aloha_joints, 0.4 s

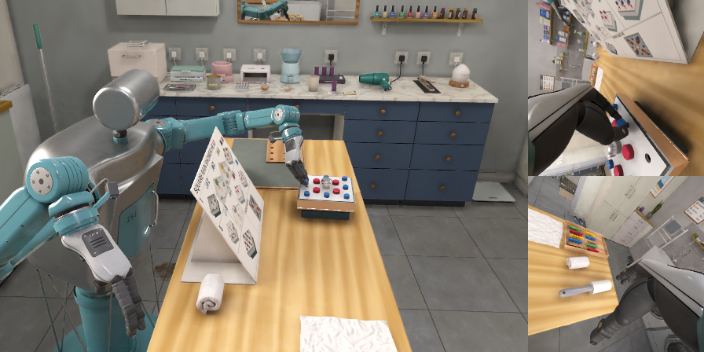R joints 145 84 -82 95 -106 105 -148, 465 -553 1072, 0 0 -100, 87 -50 0, 96, tips 15 -12 123, 21 106 124, 4 106 125. L joints 95 60 -60 96 102 -65 -66, 625 263 927, 51 0 -86, -3 100 -2, 5, tips 15 -31 124, 16 -59 125, 6 -44 69. Torso joints 135. Base. Camera 836 -1047 1588, -23 87 -44, 97 26 1
[1.665, 1.043, -1.044, 1.669, 1.787, -1.143, -1.148, 0.06, 0.015, -0.031, 0.124, 0.016, -0.059, 0.125, 0.006, -0.044, 0.069, 2.526, 1.470, -1.425, 1.662, -1.856, 1.833, -2.588, 1.00, 0.015, -0.012, 0.123, 0.021, 0.106, 0.124, 0.004, 0.106, 0.125, 0.135, 0.000, 0.000, 0.000]

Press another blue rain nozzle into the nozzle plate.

[1.693, 1.033, -1.059, 1.662, 1.737, -1.144, -0.861, 0.00, 0.016, -0.040, 0.122, 0.017, -0.051, 0.123, 0.006, -0.044, 0.065, 2.526, 1.470, -1.425, 1.662, -1.856, 1.833, -2.588, 1.00, 0.015, -0.012, 0.123, 0.021, 0.106, 0.124, 0.004, 0.106, 0.125, 0.135, 0.000, 0.000, 0.000]
